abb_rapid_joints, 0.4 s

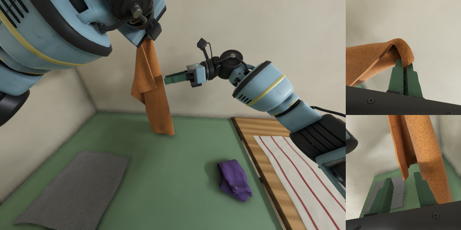R joints 109 24 -61 72 -49 58 -45, 608 17 1168, 0 97 -23, 99 -3 -14, 36. L joints 131 20 -66 95 -140 91 110, 633 69 1302, 94 -2 -34, 24 -67 70, 3. Torso joints 406. Base. Head 0 38. Camera 200 0 1323, 79 0 -62, 0 -100 0
T_ROB_R: MoveAbsJ [109.0,23.7,-61.0,71.8,-48.8,58.0,-44.7], vmax, fine, tool0;
T_ROB_R: g_MoveTo 35.9;
T_ROB_L: MoveAbsJ [131.1,19.5,-66.3,94.8,-140.5,91.4,110.3], vmax, fine, tool0;
T_ROB_L: g_MoveTo 3.2;
Set_torso [405.6];
Set_base [0.0,0.0,0.0];
Set_head [0.1,38.1];

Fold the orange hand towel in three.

T_ROB_R: MoveAbsJ [109.0,23.5,-61.9,72.9,-50.0,56.0,-43.3], vmax, fine, tool0;
T_ROB_L: MoveAbsJ [131.1,19.6,-66.2,94.9,-140.6,91.3,110.4], vmax, fine, tool0;
T_ROB_L: g_MoveTo 0.0;
